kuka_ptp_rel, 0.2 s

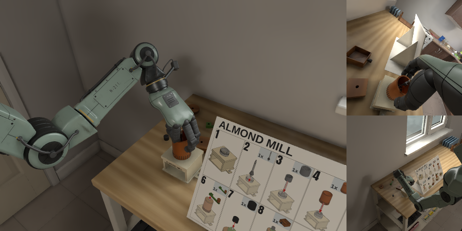R joints 15 26 86 -40 -111 82, 572 -267 137, 0 -1 -100, -38 -92 1, 67, tips 18 13 149, 31 99 150, 8 99 150, -13 48 77. Torso joints 752. Camera 24 -589 727, 66 42 -62, 49 -87 -6

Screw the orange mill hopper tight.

PTP_REL {A1 0.00, A2 0.03, A3 -0.06, A4 0.01, A5 0.02, A6 0.02}
GRIP(66.5)
SET_thumb({thumb_x 1.1, thumb_y 0.4, thumb_z -0.1})
SET_ring({ring_x 0.0, ring_y -0.2, ring_z 1.1})
